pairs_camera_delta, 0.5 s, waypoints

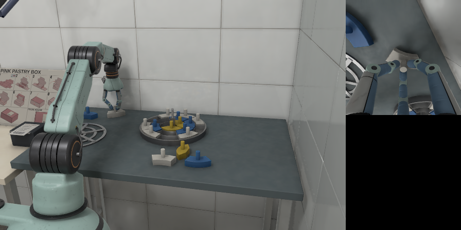R -284 -42 1588, 2 93 37, 98 -9 15, 19, tips 0 -17 146, 16 9 147, -15 8 147. Base. Camera 600, -2 -93 -37

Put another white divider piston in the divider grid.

position x=+0 y=+2 z=+0 rotation rx=+0.1 ry=+0.0 rz=+0.0 grip=-19 thumb thumb_x=+0 thumb_y=+7 thumb_z=-1 index index_x=-7 index_y=-4 index_z=-2 middle middle_x=+7 middle_y=-4 middle_z=-3 | base forward=+0 left=+0 turn_left=+0.0
